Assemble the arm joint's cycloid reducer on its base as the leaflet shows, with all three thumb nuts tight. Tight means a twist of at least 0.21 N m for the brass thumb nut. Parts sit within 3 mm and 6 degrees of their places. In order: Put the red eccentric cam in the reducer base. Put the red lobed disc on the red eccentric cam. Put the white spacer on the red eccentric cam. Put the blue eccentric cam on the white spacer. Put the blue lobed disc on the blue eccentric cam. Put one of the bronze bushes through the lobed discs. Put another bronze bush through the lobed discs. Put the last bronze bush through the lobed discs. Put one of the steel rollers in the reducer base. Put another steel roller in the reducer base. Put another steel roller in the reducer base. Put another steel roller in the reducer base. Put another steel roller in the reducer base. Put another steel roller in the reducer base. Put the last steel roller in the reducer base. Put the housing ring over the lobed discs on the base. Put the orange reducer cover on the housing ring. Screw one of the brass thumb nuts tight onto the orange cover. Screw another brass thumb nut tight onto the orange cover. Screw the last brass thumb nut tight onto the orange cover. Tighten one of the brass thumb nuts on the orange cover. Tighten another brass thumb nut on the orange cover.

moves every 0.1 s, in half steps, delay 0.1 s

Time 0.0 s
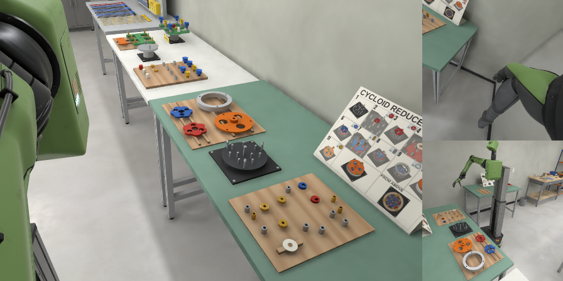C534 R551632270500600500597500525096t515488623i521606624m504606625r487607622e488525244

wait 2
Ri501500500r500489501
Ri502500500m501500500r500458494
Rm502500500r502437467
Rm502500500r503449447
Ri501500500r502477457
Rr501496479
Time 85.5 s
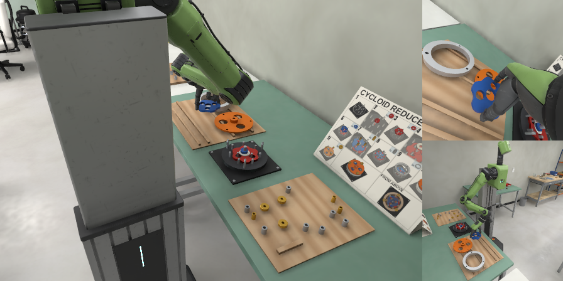C534 R511651536503600501594497535057t515498625i515596627m506545562r490543555e527598465

B446503437
B452502444
B462502455
B474501468
B487500485
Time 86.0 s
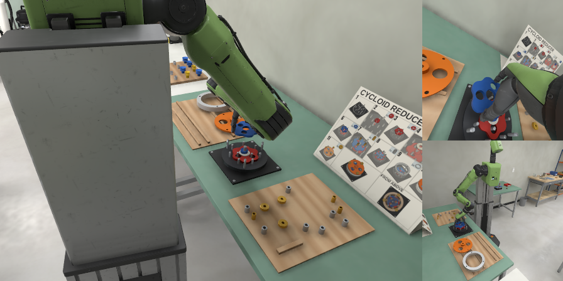C534 R540651497503600501599497516057t515498625i515596627m506545562r490543555e542598425

R495500510
hold
hold
hold
hold
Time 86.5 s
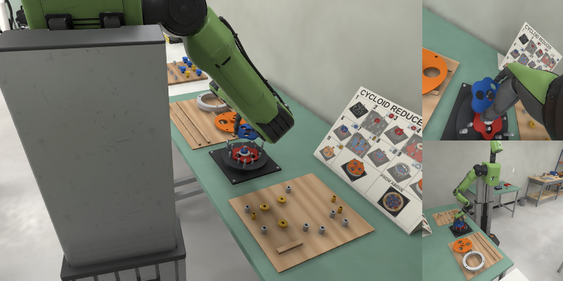C534 R541651497503600501599497516057t515498625i515596627m506545562r490543555e543598424

hold
hold
R498496499500488500500
R498494492499476498500
R498496486501460498500
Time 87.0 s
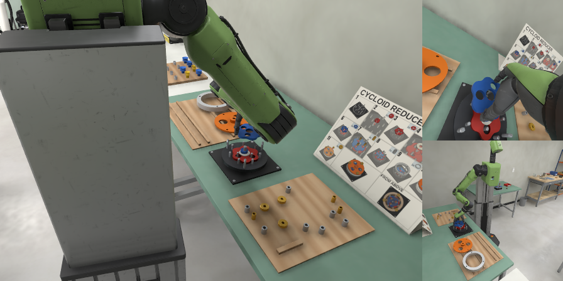C534 R541650496504600501597496524057t515498625i515596627m506545562r490543555e545596421

R495500485502446499500
R491504486499440498500
R490508486498438499500
R490510486496436499500
R491510486494436500500
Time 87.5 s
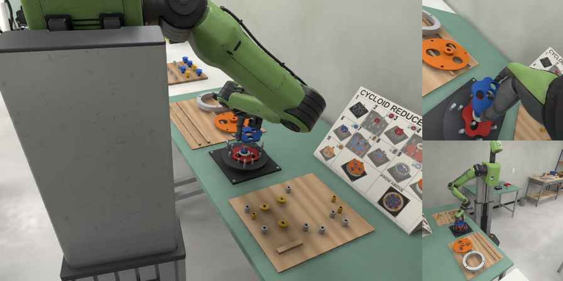C534 R539652492505600502569496573057t515498625i515596627m506545562r490543555e558579414

R491512484494438500500
R491514484492440500500
R493514485492444500500
R494514487492450502500
R495514491495462504500
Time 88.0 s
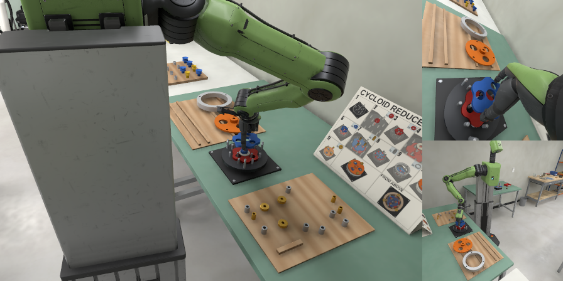C534 R537656488505600497520502598057t515498625i515596627m506545562r490543555e567562419

R496510493497476503500
R499506496499488502500
hold
R500500500500500500500
hold
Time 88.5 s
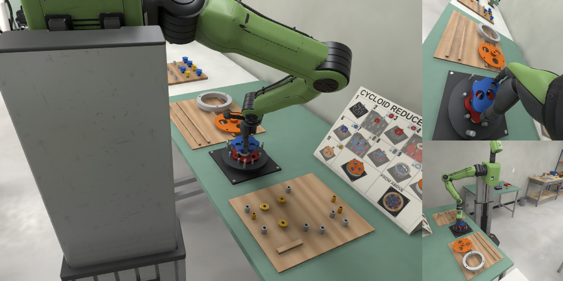C534 R537657487503600496508503600057t515498625i515596627m506545562r490543555e568560420

hold
R498498501
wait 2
R500500500501506502500
R501504502503512503500
R499508502503514503500
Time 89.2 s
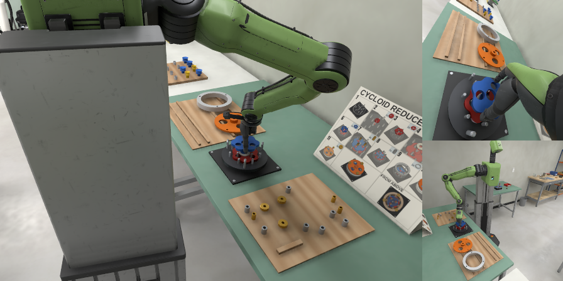C534 R537657487502600497511503599057t515498625i515596627m506545562r490543555e567562418

R498512501503512503500
R500520500503506503500
R498524501502502501500
R498516501
R498504501
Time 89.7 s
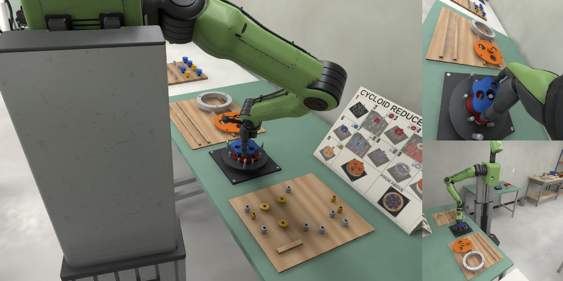C534 R537662487500600499518501598057t515498625i515596627m506545562r490543555e563571412

R500500500500500500500
hold
hold
R500502500
R500506500
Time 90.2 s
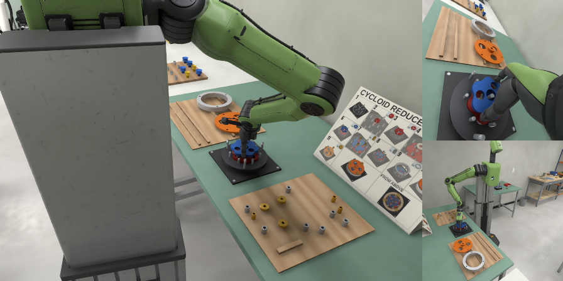C534 R537663488500600500518500598057t515498625i515596627m506545562r490543555e563571411

R500510500
R500510500
R498506501500500500500
hold
hold
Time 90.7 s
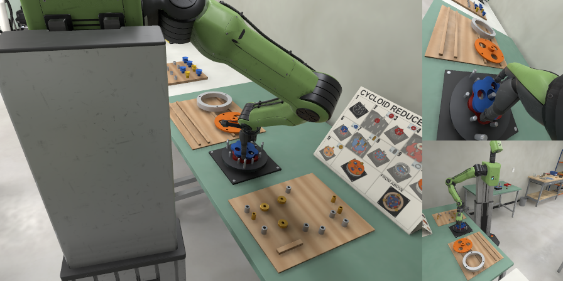C534 R537665487500600500518500598057t515498625i514595626m506545562r490543555e561574410

hold
R498498501500498500500t499519501i502482502
hold
hold
Rt499515501i501486502
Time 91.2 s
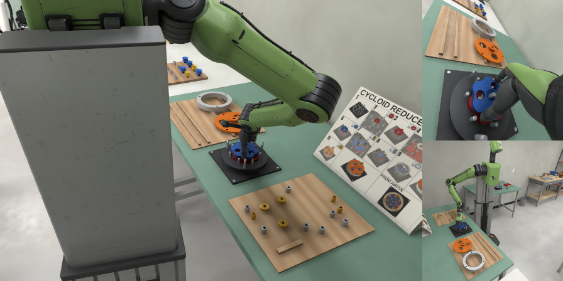C534 R537665488500600500518500598057t515498625i515595627m506545562r490543555e561574410

Rt500505501i500495501
Rt500499500i500501500
Rt500498500i500502500
Rt500498500i500503499
R499500498i501503499
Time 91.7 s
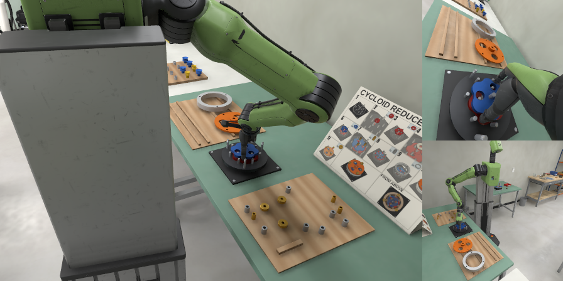C534 R537665488500600500518500598060t515495625i514596626m506545562r490543555e561574410

Rt500499500
Ri501504499
R500500500i501505499
R503500503
R504502505502500499500i501505499
R504502505i501503499
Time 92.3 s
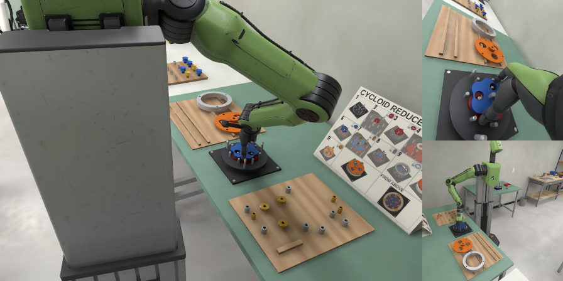C534 R537665488500600501518499598064t515494625i515600625m506545562r490543555e561574410

R506502505i500499500
R505500503i500498501
Rt500502501
hold
Rt500503501
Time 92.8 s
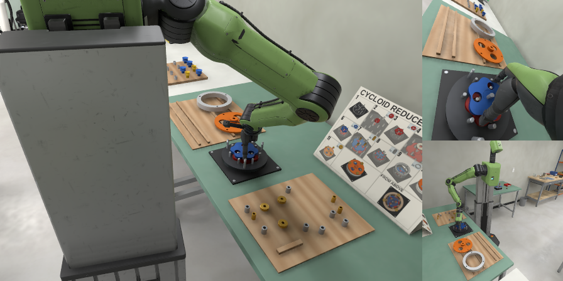C534 R538665489500600501518499598064t515492624i515598626m506545562r490543555e561574410

hold
Rt500504501
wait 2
Rt500499500i500504499m500499503r500499503
Rt500497499i500505498m500498507r500499505
Rt500496498i500505498m500499508r500499505
Rt500496499i500503499m500499507r500499506
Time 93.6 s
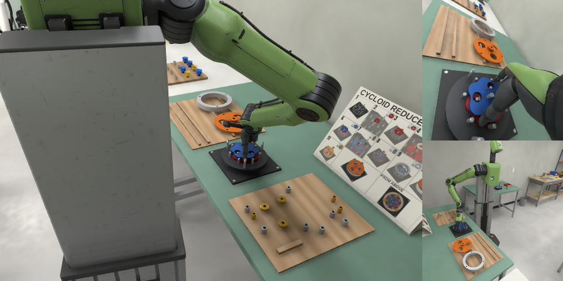C534 R538665489500600501518499598066t515491624i515601625m506543569r490542560e561574410

Ri500505498m500500505r500499505
Rr500499505
hold
Rm500500501
hold
hold
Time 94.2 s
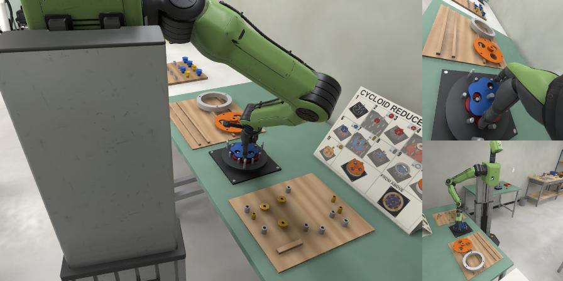C534 R538665489500600501518499598069t515488623i515601625m506543574r490540566e561574410

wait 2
R500490500
R500476500498500499500
R500466500496500495500
R498464501496500495500
R498474501496500495500
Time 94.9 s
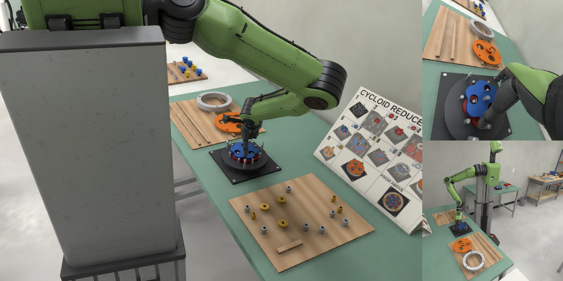C534 R538659489503600499518501598069t515488623i515601625m506543574r490540566e566565416

R498488499
hold
hold
hold
hold
hold
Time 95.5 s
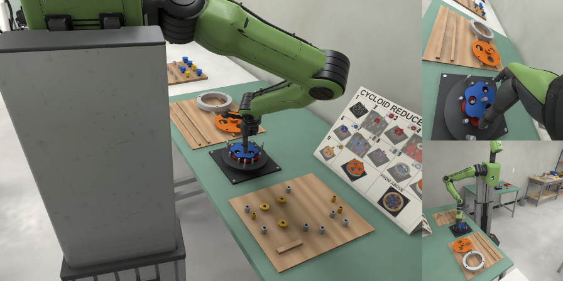C534 R538657489504600498518502598069t515488623i515601625m506543574r490540566e566564417

hold
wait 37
B499500497
B496500488
B491500474
R503498497 B487500460
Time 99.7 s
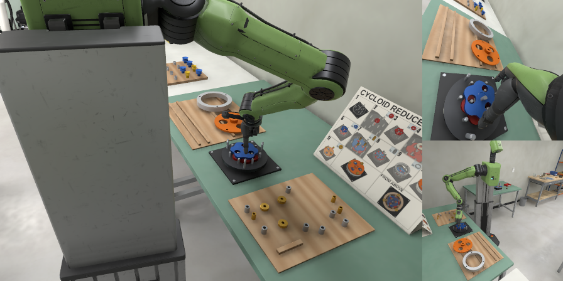C534 R540657486504600497520502598069t515488623i515601625m506543574r490540566e568564412

B484501448
B481501439
R499500498 B478501432
B476502426
B476502422
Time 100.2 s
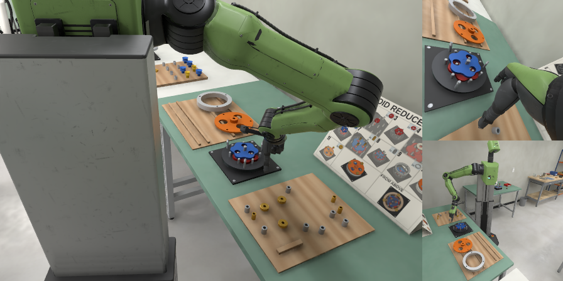C534 R559657454503600496540502592069t515488623i515601625m506543574r490540566e570563374

R499500498 B475502422
B475502425
B477502429
B479502435
B482502443
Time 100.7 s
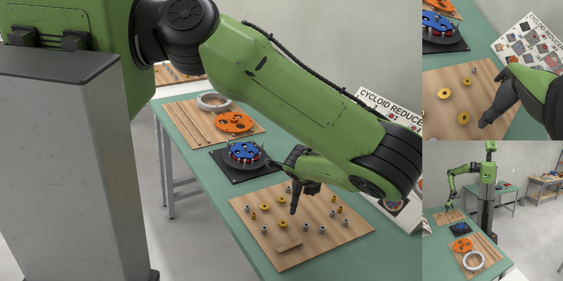C534 R572657408502600496564502577069t515488623i515601625m506543574r490540566e560563329

B485501454
B488501466
R499500504 B492501479
B497501491
R499498504
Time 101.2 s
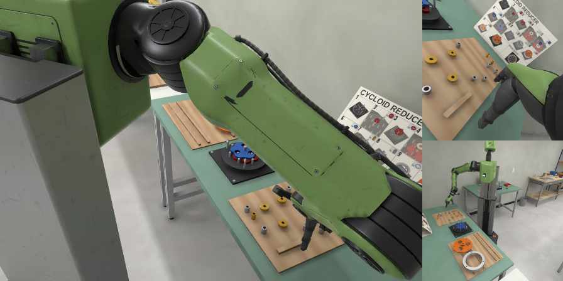C534 R573657385502600496574501567069t515488623i515601625m506543574r490540566e552564311

hold
hold
hold
hold
hold
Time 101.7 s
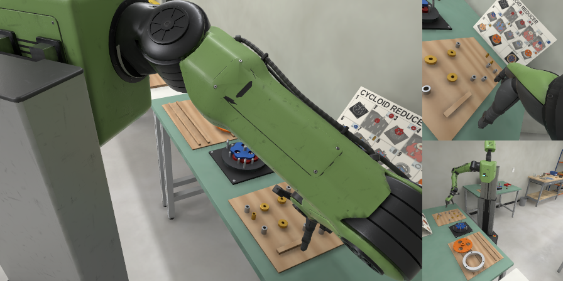C534 R573657385502600496574501567069t515488623i515601625m506543574r490540566e552563312

hold
hold
hold
hold
hold
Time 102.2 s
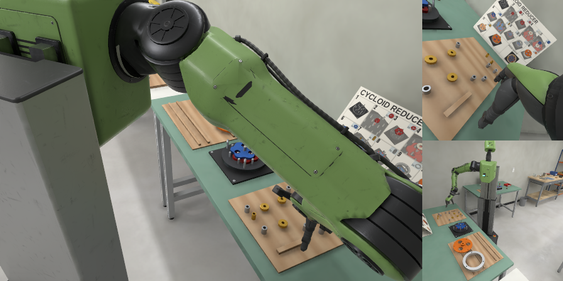C534 R573657385502600496574501567069t515488623i515601625m506543574r490540566e552563312

hold
hold
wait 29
R511486515503510495500t500509501i500496500
R526474532505520490500t500516501i500489500
R547468552508536485500t500515499
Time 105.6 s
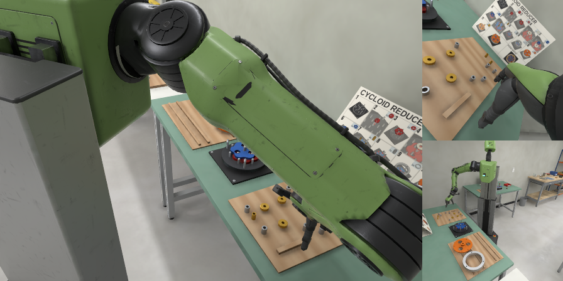C534 R575655388504600497578499563062t515493624i515597626m506543574r490540566e552566313

R565466570511552482500t500511494
R573468582509562489500t501511487i500492488
R576470585507566496500t501511484i501488482
R578474583504562505500t501511488i501490484
R575480575502554512500t501512494i501491492
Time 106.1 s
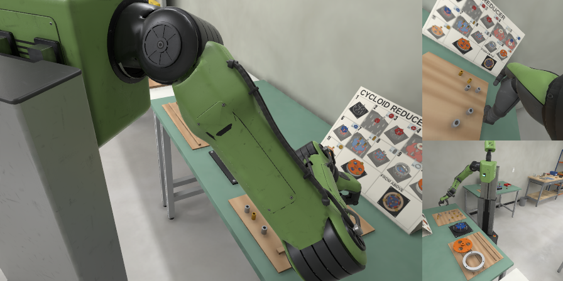C534 R593647407512599499598488515031t516514610i516579612m506543574r490540566e543596336

R559490557500538513500t500508498i501490498
R538500536499522511500i501490500
R519502515502510506500t500500499i501495500
Rt500499500i500497500
Rt501500500
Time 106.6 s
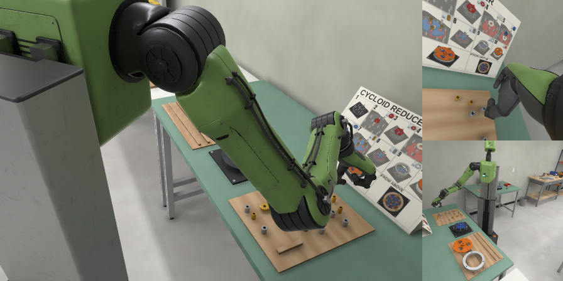C534 R604647419502600498599498490017t517524606i517567608m506543574r490540566e544600356

R501498498500500500500t501503500
Rt501504500
Rt500502499i501497499
Rt500502500i500499500
Rt500502499i501497499r500500499
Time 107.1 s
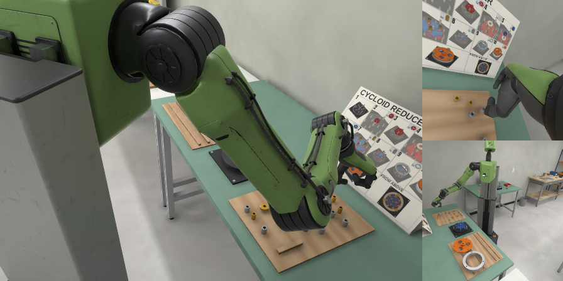C534 R605646419502600498599497490012t517527606i518565607m506543574r490540566e545600355

R500500500500500500500t500501501i500501501r499500500
R502500499r499500500
Rr500500501
hold
Rr501500500
hold
R500504500
R500514500e500514500
